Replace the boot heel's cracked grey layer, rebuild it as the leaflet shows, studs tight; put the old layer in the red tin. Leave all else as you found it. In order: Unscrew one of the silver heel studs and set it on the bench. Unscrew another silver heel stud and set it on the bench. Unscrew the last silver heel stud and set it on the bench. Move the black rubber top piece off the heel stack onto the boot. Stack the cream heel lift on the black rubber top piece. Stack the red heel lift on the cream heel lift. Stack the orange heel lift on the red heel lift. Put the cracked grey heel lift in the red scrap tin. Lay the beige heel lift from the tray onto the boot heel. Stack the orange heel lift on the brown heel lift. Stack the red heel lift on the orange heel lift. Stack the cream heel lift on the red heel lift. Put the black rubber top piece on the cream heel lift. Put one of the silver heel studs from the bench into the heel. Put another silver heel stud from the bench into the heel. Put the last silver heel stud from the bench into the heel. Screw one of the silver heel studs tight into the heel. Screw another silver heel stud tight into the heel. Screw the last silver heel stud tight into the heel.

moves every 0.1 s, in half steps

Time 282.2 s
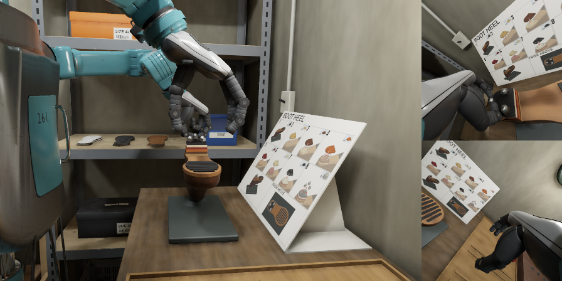C509 R498512370500600500599500514069t515505624i521589626m504589625e465474294 L490532461500600500423500436005t518468606i518440608m507455564e441477511

hold
L500502500
L500502500
hold
Li501505497
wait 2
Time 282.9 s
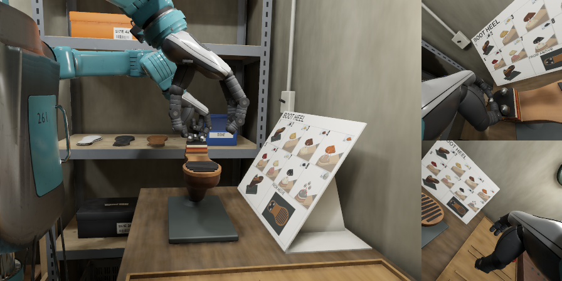C509 R498512370500600500599500514069t515505624i521589626m504589625e465474294 L490533461500600500423500436005t518468606i518440608m507455564e441477511

L500500500500506500500
L500500500500512500500
L500502500500514500500
L500502500500514500500
L500502500500512500500
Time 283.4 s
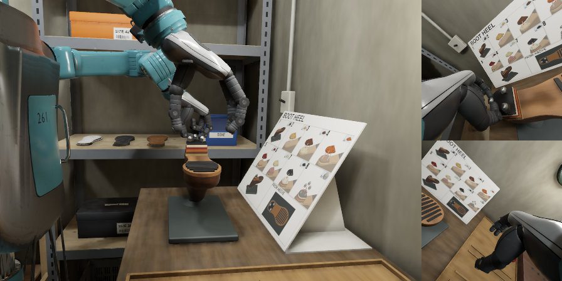C509 R498512370500600500599500514069t515505624i521589626m504589625e465474294 L490533461500600500417500444005t518468606i518440608m507455564e439477513

L500502500500510500500
L500498500
L500496500
L500494500
L500490500
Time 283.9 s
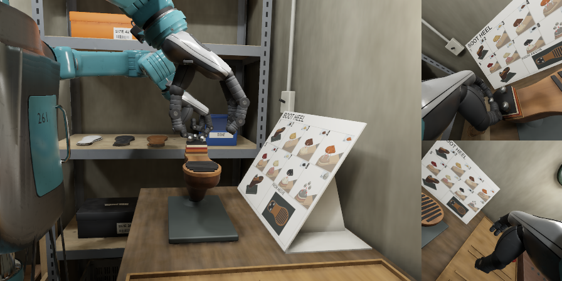C509 R498512370500600500599500514069t515505624i521589626m504589625e465474294 L490533461500600500415500447005t518468606i518440608m507455564e438477514

L500492500500502500500
hold
hold
L500500498498534500500
L500502498498570500500e451500547
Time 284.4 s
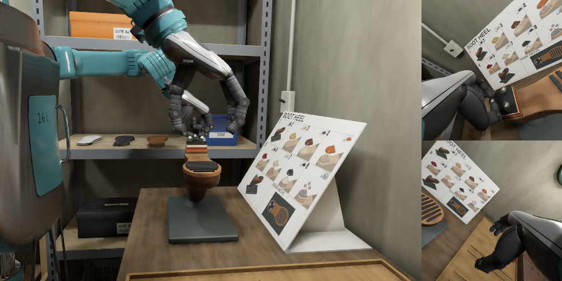C509 R498512370500600500599500514069t515505624i521589626m504589625e465474294 L491532461500600500410500456005t518468606i518440608m507455564e436477516

L500502498500586500500t499500499i501504498
L498502498500588500500t499499499i501505498m500500501
L498502498500588500500
L498502498500580500500
L500502500498550500500
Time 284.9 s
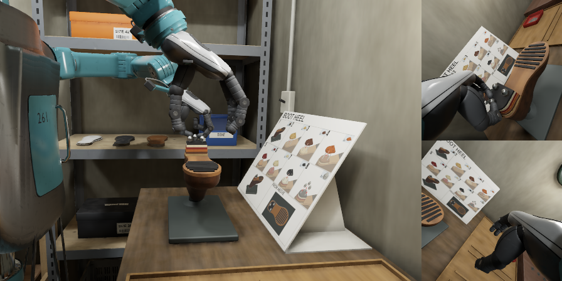C509 R498512370500600500599500514069t515505624i521589626m504589625e465474294 L491532461500600500405500532005t517468606i518440608m507455565e423478527

L500502500498520500500e492496505
Li501504498
Lt500500499i501503499m500500501
Li500502499
Lt499500500i500501500
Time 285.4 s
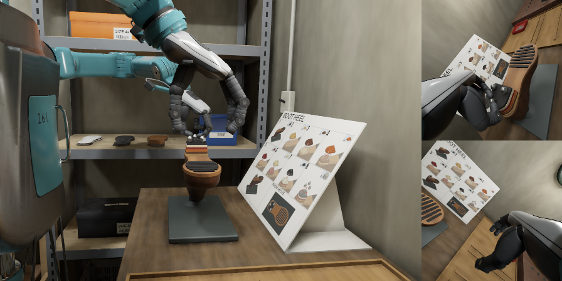C509 R498512370500600500599500514069t515505624i521589626m504589625e465474294 L491532461500600499408500540005t517469606i518441607m507455566e422478527

Lt500500501i500499500m500500499
Lt500501500i500498500m500500499
Lt500502500i499497500
L500500500t500504501i499497500
Lt500505500i499494500m500500502
Lt500503500m500501505
Lt500501499m500500506
